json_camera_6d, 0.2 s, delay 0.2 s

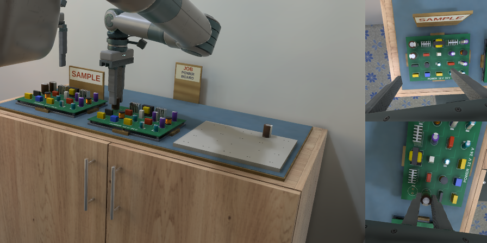R -221 -73 1371, -8 95 31, -42 25 -87, 25. L -476 -212 1429, -8 95 31, 94 17 -30, 128. Base. Camera 446, 8 -95 -31
{"right": {"position": [-0.221, -0.073, 1.371], "rotation": [0.903, 0.201, -0.379, -0.421, 0.248, -0.873], "gripper": 0.025}, "left": {"position": [-0.476, -0.212, 1.429], "rotation": [0.334, -0.264, 0.905, 0.939, 0.174, -0.296], "gripper": 0.128}, "base": [0.000, 0.000, 0.000]}

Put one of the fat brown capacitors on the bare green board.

{"right": {"position": [-0.220, -0.069, 1.373], "rotation": [0.903, 0.201, -0.379, -0.421, 0.248, -0.873], "gripper": 0.021}, "left": {"position": [-0.476, -0.213, 1.429], "rotation": [0.334, -0.265, 0.905, 0.939, 0.175, -0.295], "gripper": 0.128}, "base": [0.000, 0.000, 0.000]}
